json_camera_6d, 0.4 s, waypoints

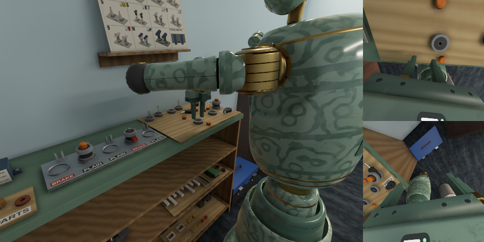R 430 -264 1062, 3 92 40, 94 -16 30, 110. L 75 -25 801, 1 92 39, 84 -22 49, 36. Base. Camera 371, -2 -92 -40
{"right": {"position": [0.430, -0.264, 1.062], "rotation": [-0.343, -0.364, 0.866, 0.939, -0.159, 0.305], "gripper": 0.110}, "left": {"position": [0.075, -0.025, 0.801], "rotation": [-0.539, -0.318, 0.780, 0.842, -0.220, 0.492], "gripper": 0.036}, "base": [0.000, 0.000, 0.000]}

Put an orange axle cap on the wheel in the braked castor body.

{"right": {"position": [0.430, -0.264, 1.062], "rotation": [-0.343, -0.364, 0.866, 0.939, -0.158, 0.305], "gripper": 0.110}, "left": {"position": [0.131, -0.019, 0.838], "rotation": [-0.538, -0.320, 0.780, 0.843, -0.226, 0.488], "gripper": 0.036}, "base": [0.000, 0.000, 0.000]}
